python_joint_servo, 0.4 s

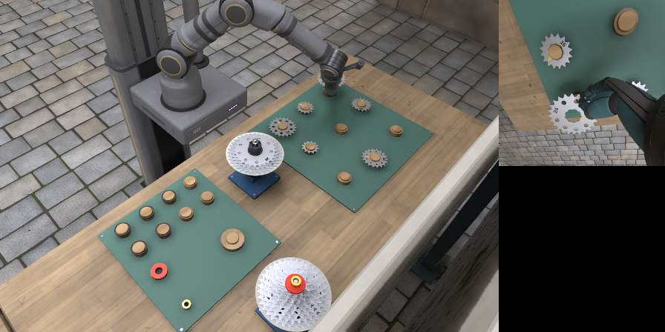R joints -32 39 8 88 35 54 77, 366 408 77, -47 81 -34, 17 -30 -94, 0, tips 16 54 94, 17 59 105, 4 61 106. Torso joints 503. Base. Camera 915 -550 892, -45 46 -77, 70 71 1
arm.servo_j([-0.551, 0.685, 0.139, 1.532, 0.609, 0.942, 1.336])
arm.gripper.move(0.000)
arm.move_thumb(0.016, 0.054, 0.094)
arm.move_index(0.017, 0.059, 0.105)
arm.move_middle(0.004, 0.061, 0.106)
torso.move(0.503)
base.move(0.000, 0.000, 0.000)

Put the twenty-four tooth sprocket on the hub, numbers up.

arm.servo_j([-0.526, 0.601, 0.130, 1.584, 0.612, 0.973, 1.351])
arm.move_thumb(0.016, 0.059, 0.091)
arm.move_index(0.017, 0.050, 0.103)
arm.move_middle(0.004, 0.058, 0.105)
